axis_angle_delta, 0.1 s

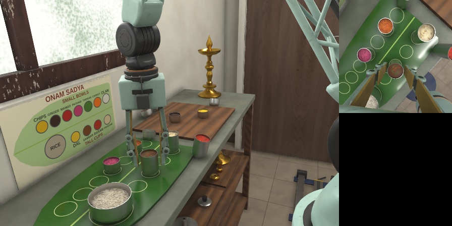R 541 -142 63, 0 0 -100, -86 -51 0, 65. Base. Camera 147 457 456, 44 -83 -34, -89 -45 -5

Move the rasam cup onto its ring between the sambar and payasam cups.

position: 0.1 -0.1 1.7; rotation: -0.77 -0.34 0.54 0.1
base: 0.0 0.0 0.0
